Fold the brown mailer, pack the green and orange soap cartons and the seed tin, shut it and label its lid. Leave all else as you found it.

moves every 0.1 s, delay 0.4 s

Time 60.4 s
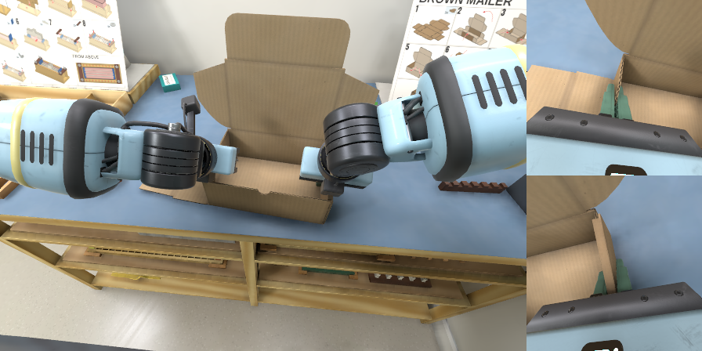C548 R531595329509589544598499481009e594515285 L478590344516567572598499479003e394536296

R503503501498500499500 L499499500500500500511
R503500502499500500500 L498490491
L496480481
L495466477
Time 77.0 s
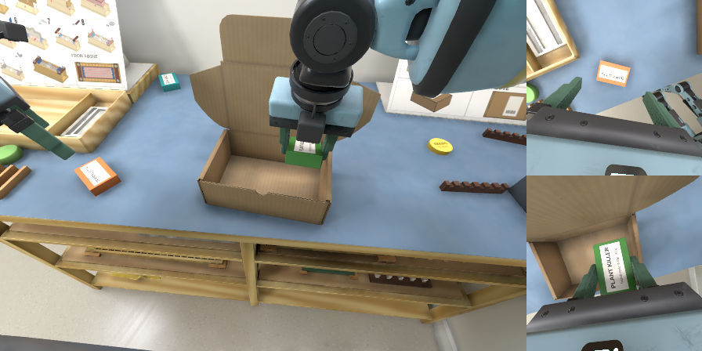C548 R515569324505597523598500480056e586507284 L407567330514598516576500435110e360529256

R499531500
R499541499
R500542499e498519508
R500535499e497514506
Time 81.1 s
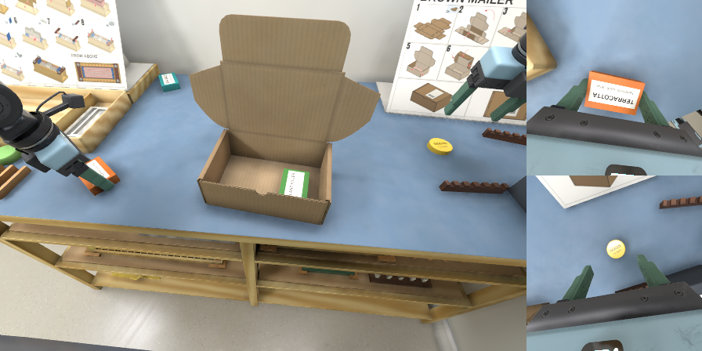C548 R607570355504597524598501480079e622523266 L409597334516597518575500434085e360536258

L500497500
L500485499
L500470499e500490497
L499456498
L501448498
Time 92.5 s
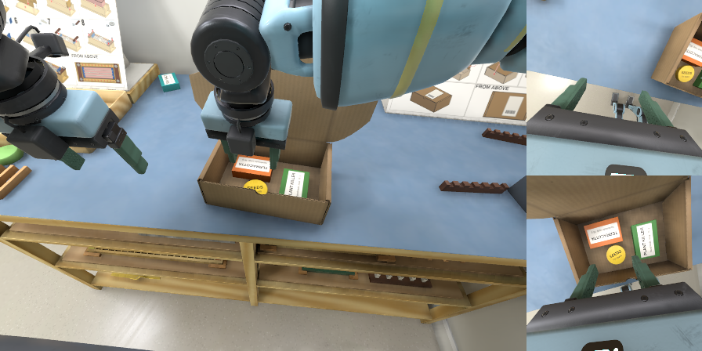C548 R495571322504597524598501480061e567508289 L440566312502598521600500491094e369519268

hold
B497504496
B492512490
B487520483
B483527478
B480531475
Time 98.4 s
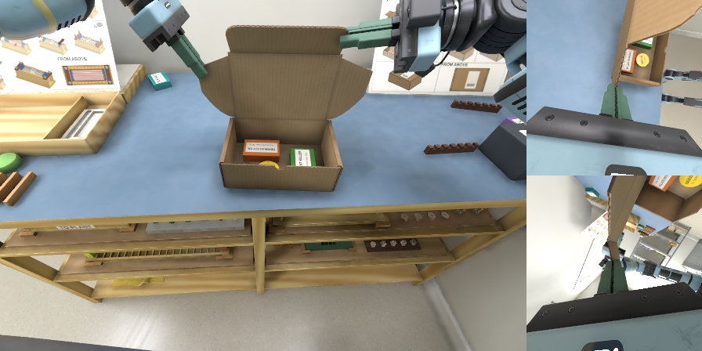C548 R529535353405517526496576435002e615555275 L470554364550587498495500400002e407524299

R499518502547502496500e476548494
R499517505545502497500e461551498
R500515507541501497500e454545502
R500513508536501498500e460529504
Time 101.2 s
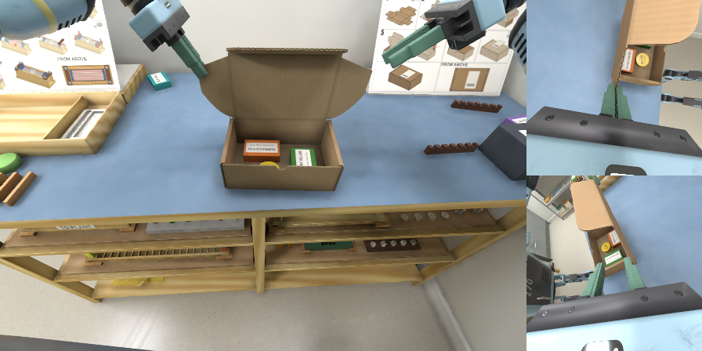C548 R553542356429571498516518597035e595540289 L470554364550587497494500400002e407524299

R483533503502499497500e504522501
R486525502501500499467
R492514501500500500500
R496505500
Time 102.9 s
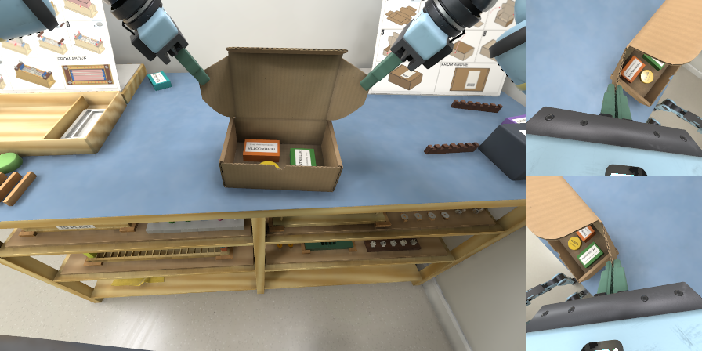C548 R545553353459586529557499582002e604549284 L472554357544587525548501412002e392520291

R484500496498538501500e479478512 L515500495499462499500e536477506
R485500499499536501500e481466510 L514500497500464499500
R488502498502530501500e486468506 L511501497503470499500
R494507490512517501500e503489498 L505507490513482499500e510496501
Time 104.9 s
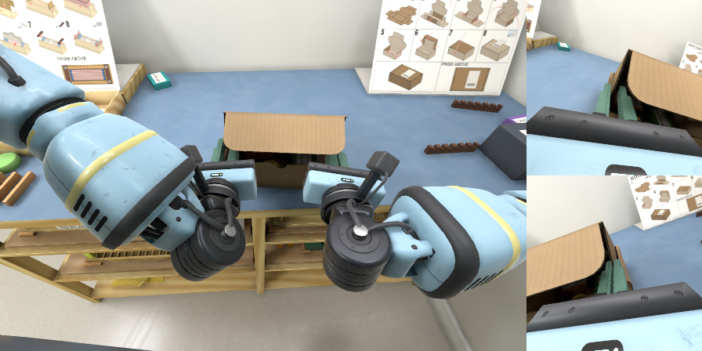C548 R532573333511511599599508488002e603559283 L483574335501510599600492500014e425519302

L495498483494496508495e505494499
L491498490490494506500e494491498
L487496498486493501495e480490495
L482492506480495498500e460485488
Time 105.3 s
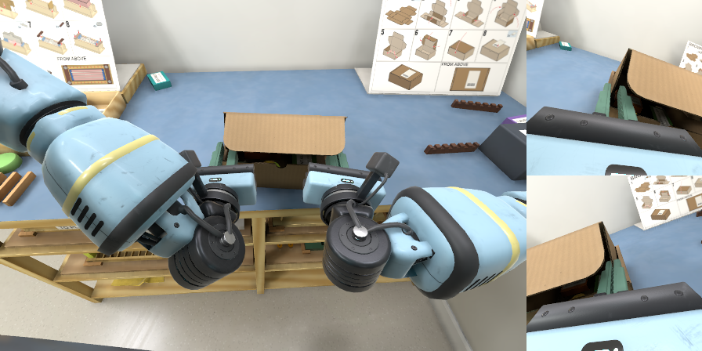C548 R532573333511511599599508488002e603559283 L482574331499512599600493501010e427520303

L481488511475498497500e445481481
L488485513474504493500e442484475
L497483515475509489500
L503480519473512486500
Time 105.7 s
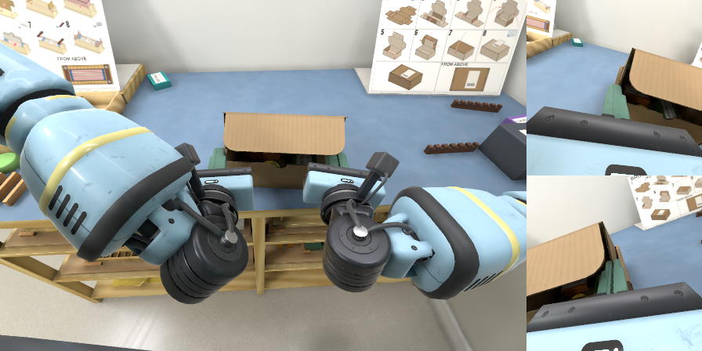C548 R532573333511511599599508488002e603559283 L478572328490529595599500510000e418515300

L507478521470514483500
L515480522468515482500
L524484522469515482500
L533492521471514483500
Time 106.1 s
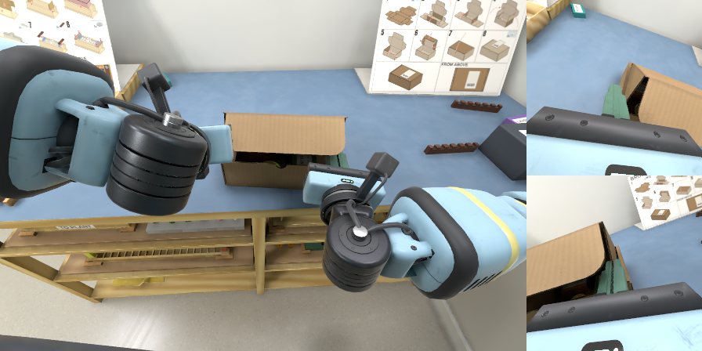C548 R532573333511511599599508488002e603559283 L474565334502563578600492504000e395512289

L538498520473513485500
L542504518476512486500
R500500500 L544508516478511487500
L538513510484508491500e542519519
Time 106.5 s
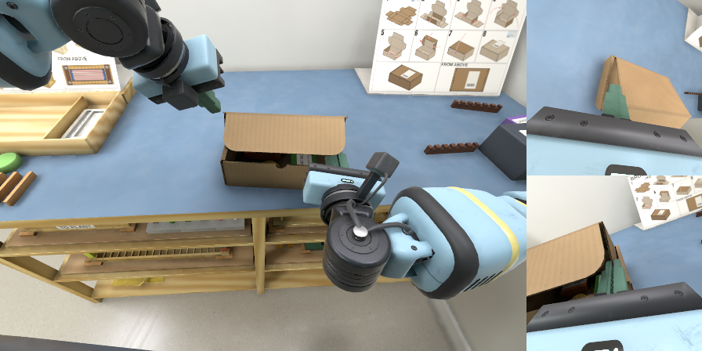C548 R532573333511511599599508488002e603559283 L482557344535585539593465494000e394517291

L529519502492504495500e527512511
L516520496
L506516494
L500510495
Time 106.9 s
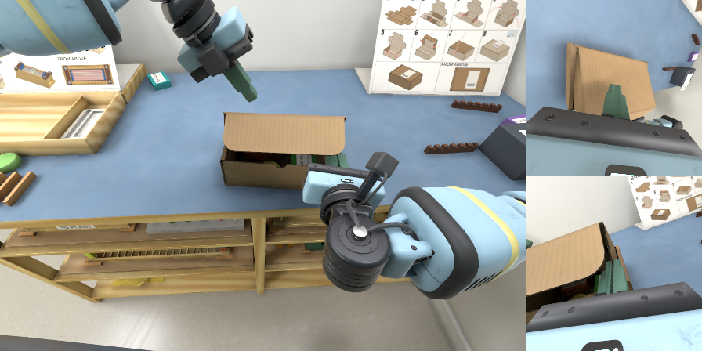C548 R532573332511511599599508488002e603559283 L500559351555583501583445495000e413526301

L499505497
hold
hold
R502499502501501500512 L501504501
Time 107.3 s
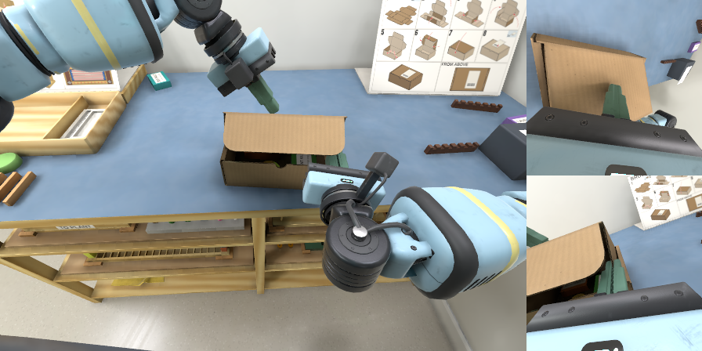C548 R532573333511511599599508488002e603559283 L506566350557582497582442495000e415529302

R503499502 L503504503499501501500
R502498496
R499499487499500500496
R499499482497499496500
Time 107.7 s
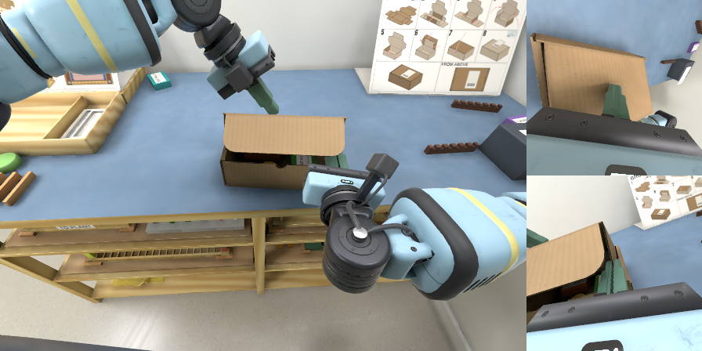C548 R532574332511511599599508488002e603559283 L506566349558582497581442495000e414529302

R501498482494497492493
R508498489490497495500
R514497496486498499486
R519493503480499502500e524480487
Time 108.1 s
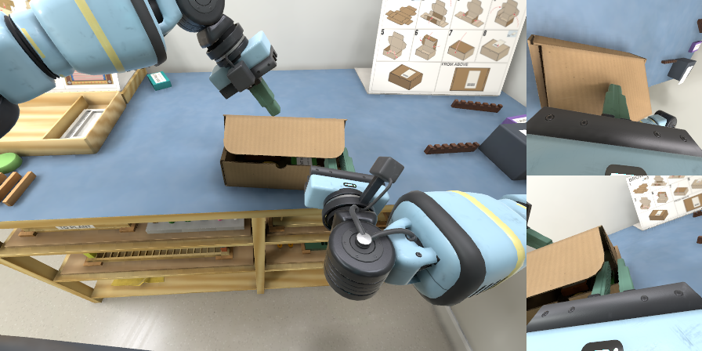C548 R532573328511512599599506488014e603560282 L506567350557582496582442495000e416529303

R519488506475498503500e524472486
R513485505475495505500
R505483501477492507500
R497478494478492508500
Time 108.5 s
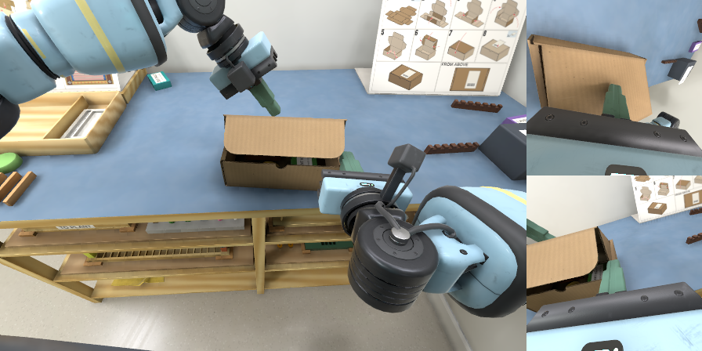C548 R538571326509532594600500491000e610554279 L506567350557582496582443495000e416529303

R490475488480492507500
R477480482486495504500e487480512
R466490480e472484523
R461499484500500500500e465492526
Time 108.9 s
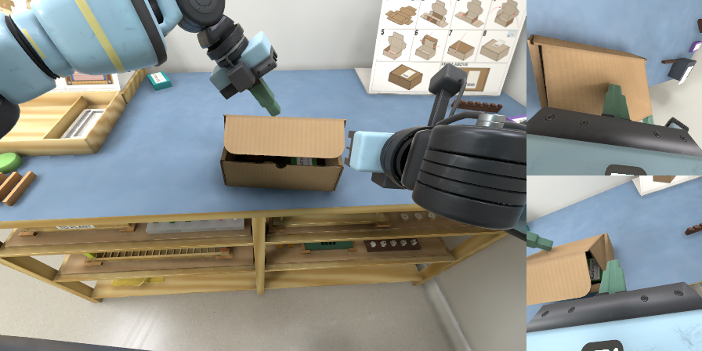C548 R540563326496563578600506499000e618544274 L506567350557582496582443495000e416529303

R464507491502500500500e466500523
R476517501e479506514 L500502501
R488523510501500500500 L500503501
R496522512 L500503500
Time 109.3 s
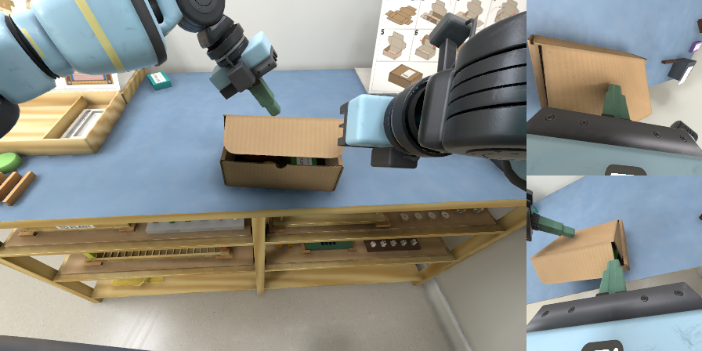C548 R528557319491571570599510503000e608538281 L507567350557582496582443495000e416529303

R499518510
R501513510
R501509512
R501508513 L500502500
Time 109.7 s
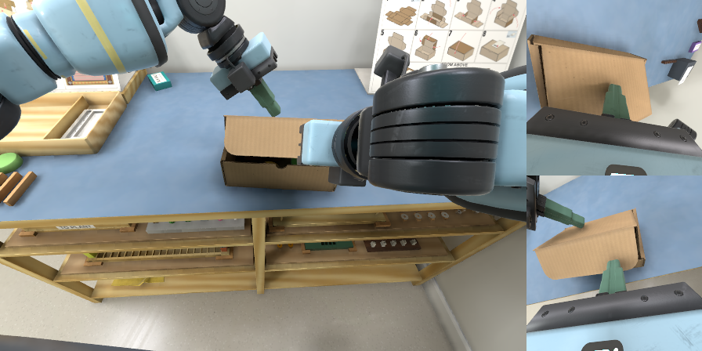C548 R521565320491570571599510503000e602540285 L507567350557582496582443495000e416529303

R501508511 L500503500
R501508504 L500505498
R500509499 L500508496
R499507495 L500510495
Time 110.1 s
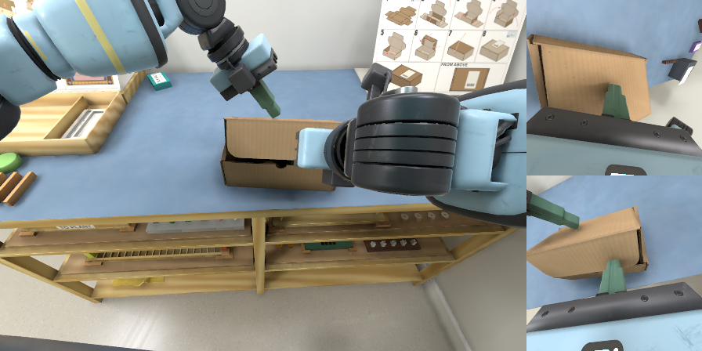C548 R521570325491570571599510503000e602545285 L507568350557582496582443495000e416530303

R499504494 L500512495
R499500491 L500513496
R501497487499500500500 L500516495
R511490485497500500500e512490494 L499516497
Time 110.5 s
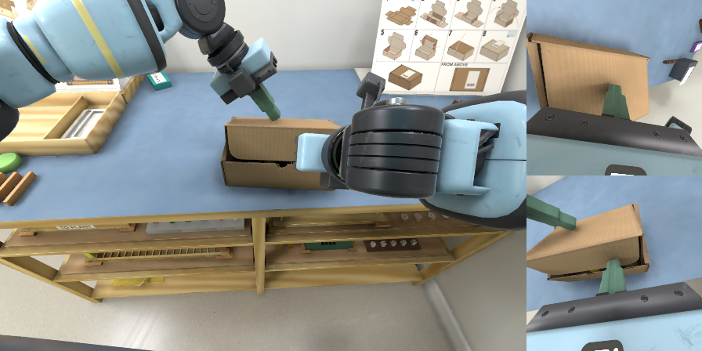C548 R521573325491570571599510503000e603547285 L507570349557582496582443495000e415531303

R523485485494500501500 L500515498
R536484488492500501500 L500514499
R542486492491500500500 L500511500
R541489496492500500500 L500507500
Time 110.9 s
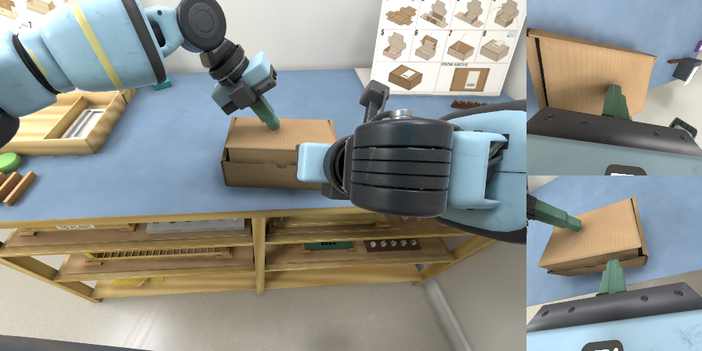C548 R522573321491571570599510503000e603547285 L506574347557582496582442495000e413533303

R534492499493500501500
R520496501
hold
hold
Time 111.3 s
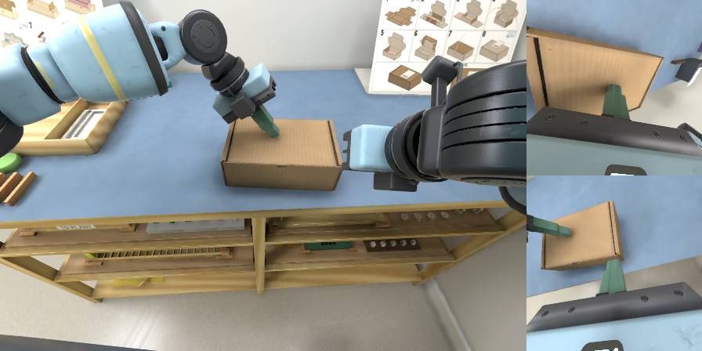C548 R537566317490578562599511502000e615543276 L506578347558582496581442495000e413535303

R500501501
R503500501500499499500 L500504500
R515498503502496495500e509495489 L500493500
R529495505504492490510e518493478 L498480500500499502510
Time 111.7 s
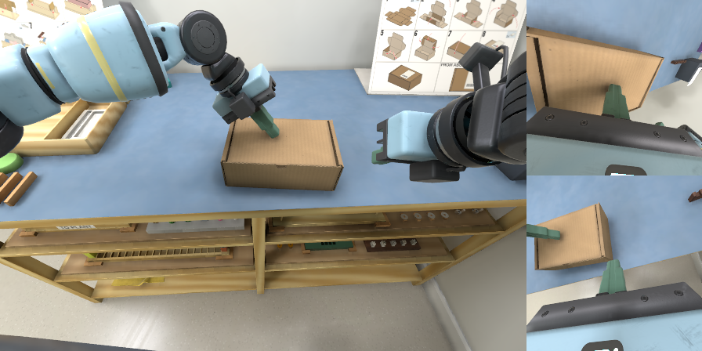C548 R544565317489581558599512501000e623542269 L506578347558582496581442495000e413535303

R544493506506488485508 L489469503501498507509
R554492506507486482509 L478469506501498514518
R558491507508485481500 L468481509501499521500e512470497
R558491508509484481504 L461491512501500525517e514472496
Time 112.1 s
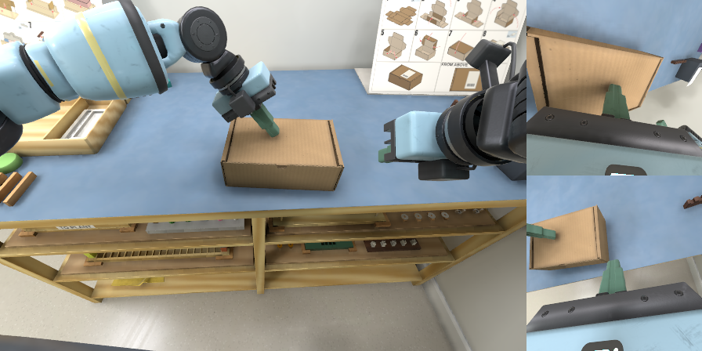C548 R550564317492580560600504508000e627541264 L506574347557582496582443495000e413533302

R557490508509484480500 L459495513501500525500e516476497
R557490508508484480503 L460495512501500524505
R557492506508484480500 L467497509500500521500
R557493503508484480504 L476497507500500516500
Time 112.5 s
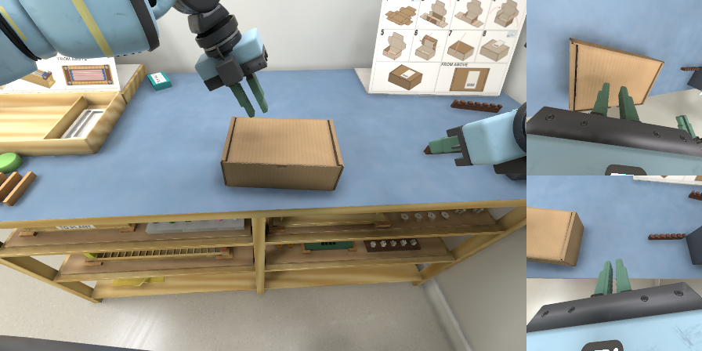C548 R574560321498574568593476529012e638540244 L493565351532595499595468496029e417521301

R556496496508484480500 L487498504
R555500490508484480503 L496499501501500503500
R554502486509484480500
R553503484508484480503e495498449
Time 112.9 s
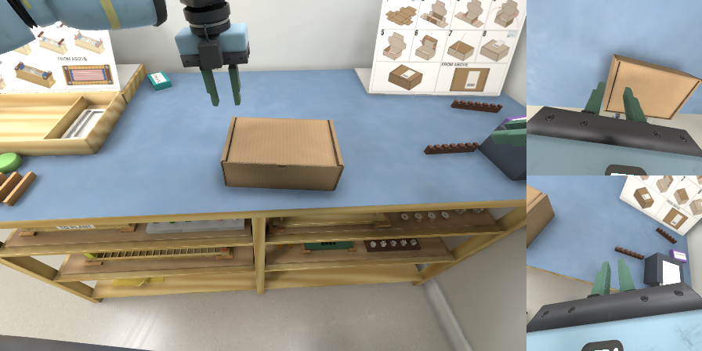C548 R596557324501566575576450543019e643540227 L480564355505600499600495496034e422516301

R549503485507485482500
R545503488507487484500
R542503488507488484503
R539502488506488485500
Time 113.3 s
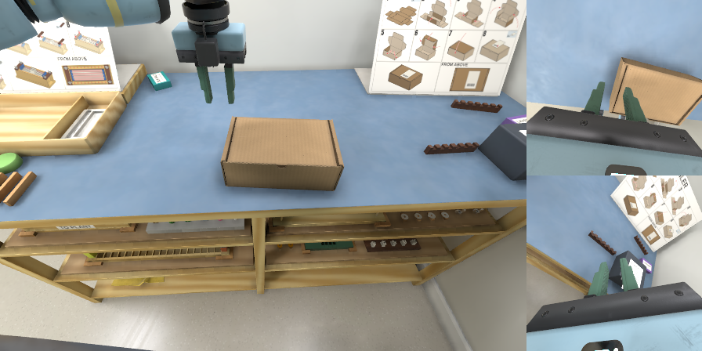C548 R623557319499555584542424550025e643539199 L478563355500600500600500496034e423515301

R537501489506489486500e496507487
R533502491505490487500e498513492
R527502492504492489500
R516501495503495493500
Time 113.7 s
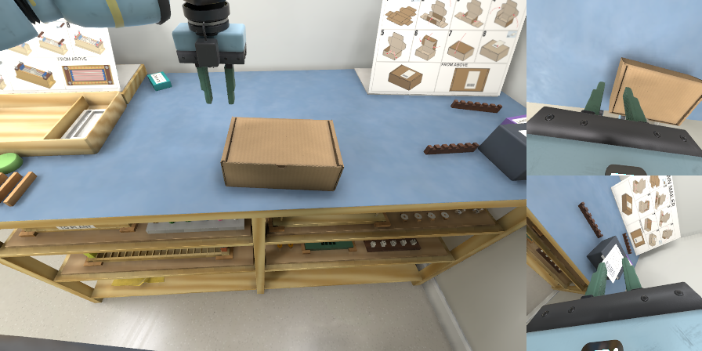C548 R641558313494547588515413547028e640538187 L478564355500600500600500496034e423515301

R505502498501498497503
hold
hold
hold
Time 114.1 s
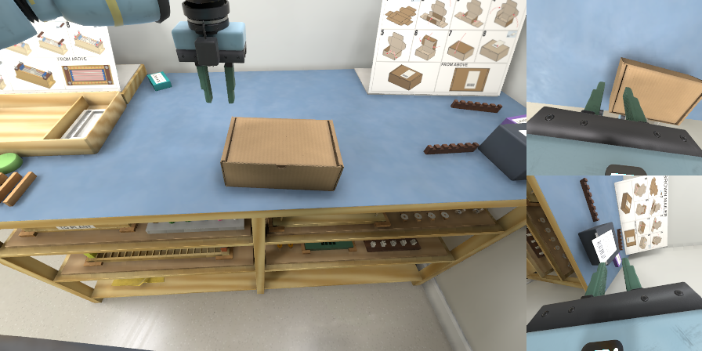C548 R652559310491542590497409542028e640542185 L478563355500600500600500496034e423514301

hold
R499511507
R499522515499500500503
R498532522
R497536526
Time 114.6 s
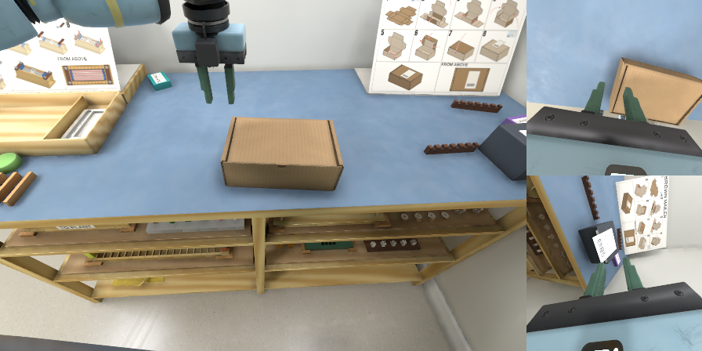C548 R653559310490542590495409541031e640542185 L478564355500600500600500496034e423515301

R497531527
R497522526
R497513521
R498507515500500500466
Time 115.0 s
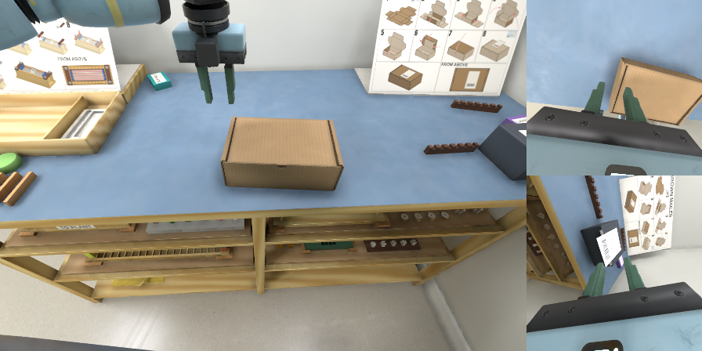C548 R652569317490542590495409542034e642543193 L478564355500600500600500496034e423515301

R499501507
R500496502
hold
hold
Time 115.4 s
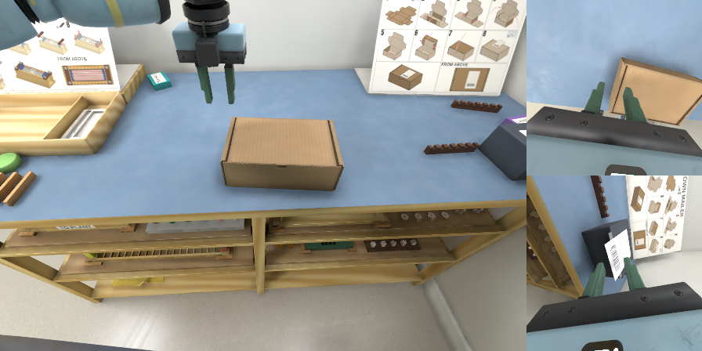C548 R650577327490542590495409542034e644543203 L478564355500600500600500496034e423515301

R500503498
hold
R500502498
R501497494
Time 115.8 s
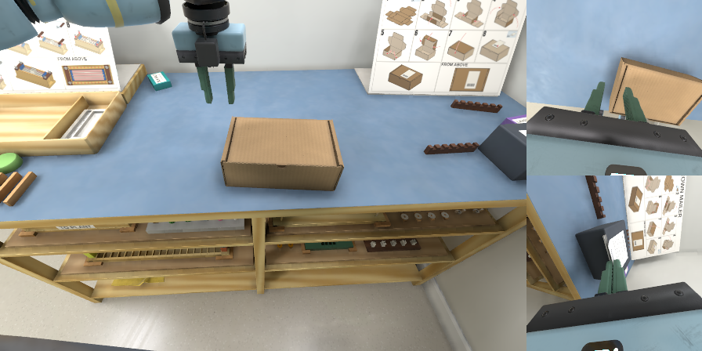C548 R650576329490542590495409541000e644543203 L478564355500600500600500496034e423515301

R501488489
R501473482
R496464481
R476471491
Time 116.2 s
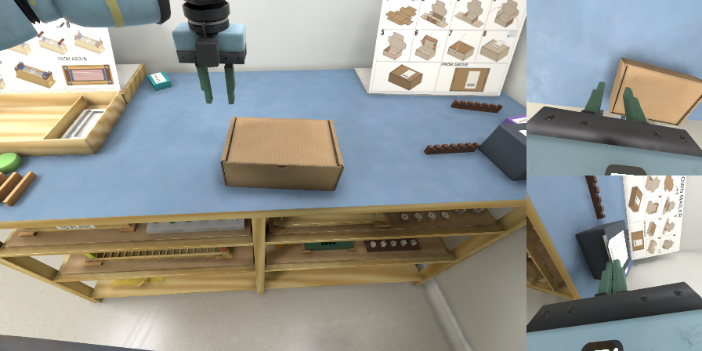C548 R650576329490542590496409541000e644543203 L478564355500600500600500496034e423515300

R456483504500501500500e500498498
R444491511500502500500e502500508
R442494513500502501500
R442496513500502501500
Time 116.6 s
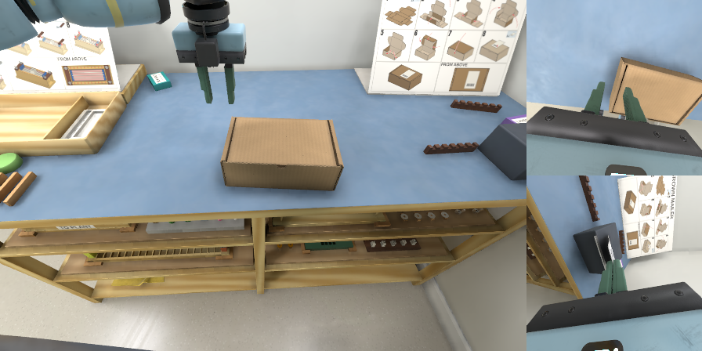C548 R649564322490542590495409542000e643542197 L478564355500600500600500496034e423515301

R441498514500502500500
R441497514501502500500
R443497514500502501500
R443498513500503501500
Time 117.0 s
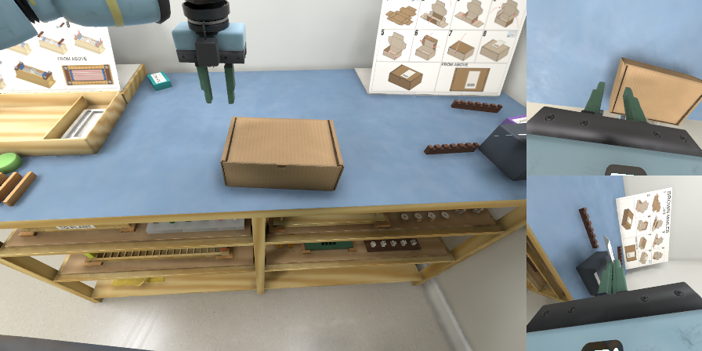C548 R625561326493543590497410543000e643541199 L478564355500600500600500496034e423514301

R442498513
R442497513500502500500e489498560
R441497514500502500500
R442496513500503500500
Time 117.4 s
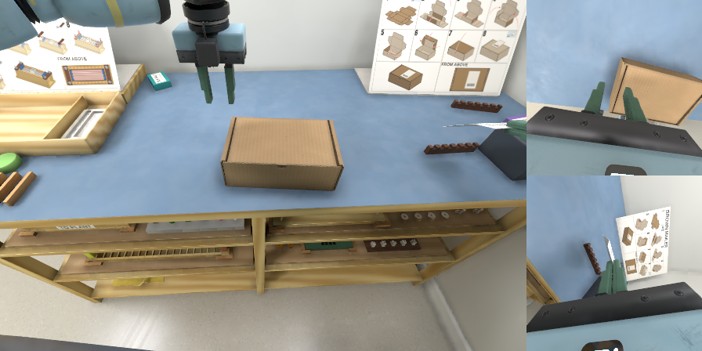C548 R597559332496542590498409542000e644542219 L478564355500600500600500496034e423515301

R442498513
R442497513500502500500e464496562
R442497513500502500500e458495559
R442497513500502500500e454495554
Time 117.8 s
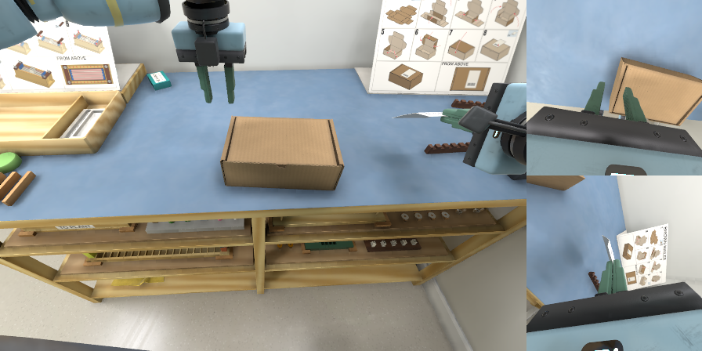C548 R572557338499542591500409542000e637541246 L478563355500600500600500496034e423514300

R442499511499502500500e450496549
R441499504500502500500e448496543
R442501495e446497536
R445502488e448499529
